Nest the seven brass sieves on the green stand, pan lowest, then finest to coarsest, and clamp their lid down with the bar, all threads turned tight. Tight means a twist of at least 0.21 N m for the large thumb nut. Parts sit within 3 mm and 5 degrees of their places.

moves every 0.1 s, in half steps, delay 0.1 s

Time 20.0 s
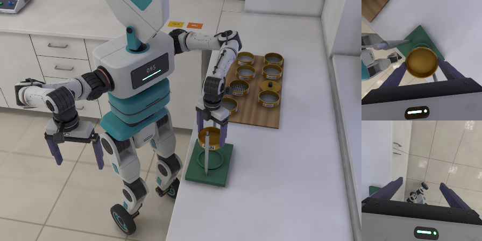C543 R414729450500600500401500515128e367695499 L523778522500600500572500430104e545708593

L501550502e506518498
L501526502
hold
hold
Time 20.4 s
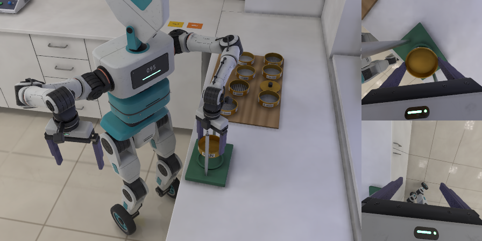C543 R414729450500600500401500515128e367695499 L523785522500600500572500430104e546711593

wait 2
L500512500
L499526503
L499538503
L500542500
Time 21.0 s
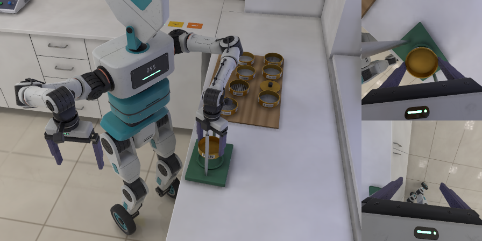C543 R414729450500600500401500515128e367695499 L523791522500600500572500430104e547714593

L500544500
L500538500
L498528501
L500518500
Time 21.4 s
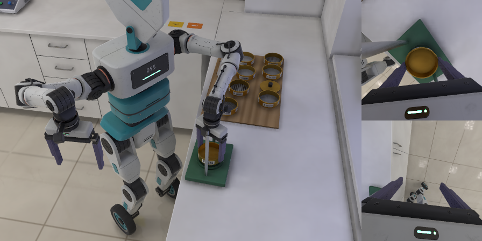C543 R414729450500600500401500515128e367694499 L523799522500600500572500430104e547718592

L500514500
L500512500
L500506500
hold
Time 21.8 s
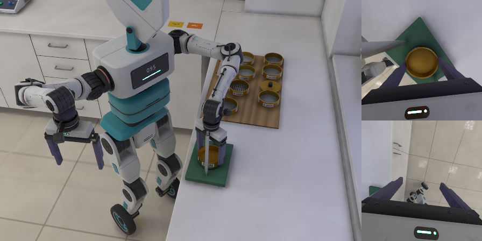C543 R414728450500600500401500515128e367694499 L523802522500600500572500430104e547720592

hold
L500502500500500500514
hold
hold
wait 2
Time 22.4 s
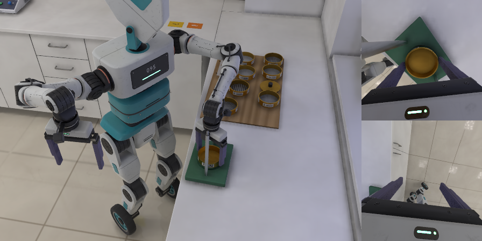C543 R414729450500600500401500515128e367695499 L523802522500600500572500430118e547720591

hold
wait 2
L500480500e499484504
L500454500e497472505
L497422503e497460511
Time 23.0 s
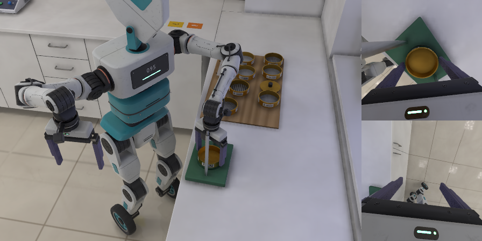C543 R414728450500600500401500515128e367694499 L523799522500600500572500430118e547717592

L489402510e496452514
L460426539e502452525
L428464568e508462531
L414488583e510472530
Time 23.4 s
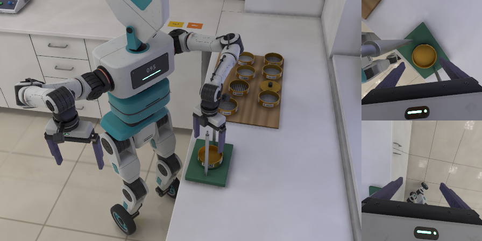C543 R414729450500600500401500515128e367695499 L517782528500600500572500430118e548707597

L413498586e506476523
L419502592e506478523
L434504600e509480528
L481504603e527490556
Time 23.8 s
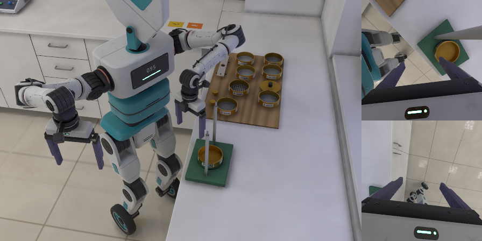C543 R414729450500600500401500515128e367694499 L499781548501600499572499430118e549701603

L533506601e546504588
L575508587e553520609
L599508570e549530621
L609510561e536534623
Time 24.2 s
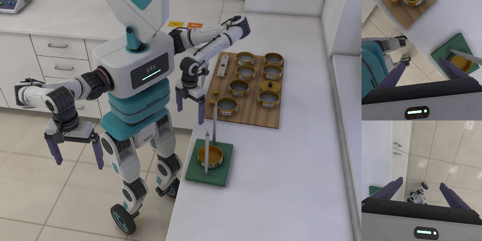C543 R414728450500600500401500515128e367695499 L508782568500600499572499430118e560704627

L610510558503500501503e523536621
L609508561e511538616
L608508565e501542611
L604508573e490542611
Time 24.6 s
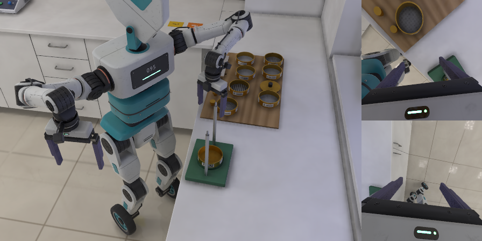C543 R414729450500600500401500515128e367694499 L532784581499600499572500430118e563713653

L599510581e480542606
L590510588e471546604
L582510595e462548601
L572510603e454550595
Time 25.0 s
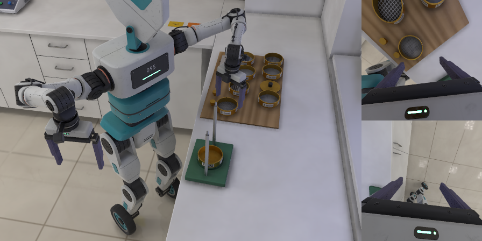C543 R414729450500600500401500515128e367695499 L553786599499600499572500430121e556723677

L564508610
L551510616
L542510619
L534510621
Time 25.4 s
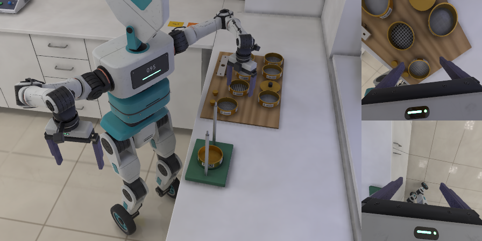C543 R414728450500600500401500515128e367694499 L565787623499600499572500430121e542736696

L528510623
L524510625e419528554
L523510625e420498550
L523508627e420476545
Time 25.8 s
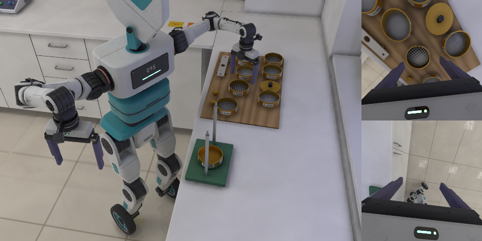C543 R414728450500600500401500515128e367695499 L571789650499600499572500430121e525741709

L523506627502500499503e426460537
L525506627e439466526
L524508625e456492514
L524508623
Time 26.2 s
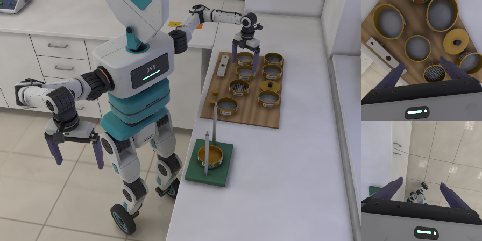C543 R413729450500600500401500515128e367694499 L576791677499600499571500430121e511736715

L522510623
L521512621
L522516611
L515526577e500508500
